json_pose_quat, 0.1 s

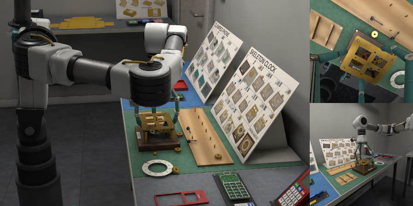R 433 -110 77, -1 0 -100, -7 -100 0, 110, tips 0 -49 199, 59 33 199, -58 34 199. Camera 180 -1413 683, 17 91 -38, 98 -19 -1
{"arm": {"position": [0.433, -0.110, 0.077], "rotation": [0.002, 0.999, -0.035, -0.004], "gripper": 0.110, "thumb": [0.000, -0.049, 0.199], "index": [0.059, 0.033, 0.199], "middle": [-0.058, 0.034, 0.199]}}

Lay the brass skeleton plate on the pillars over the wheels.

{"arm": {"position": [0.433, -0.109, 0.072], "rotation": [0.002, 0.999, -0.036, -0.004], "gripper": 0.094, "thumb": [0.001, -0.047, 0.199], "index": [0.023, 0.027, 0.197], "middle": [-0.024, 0.027, 0.198]}}
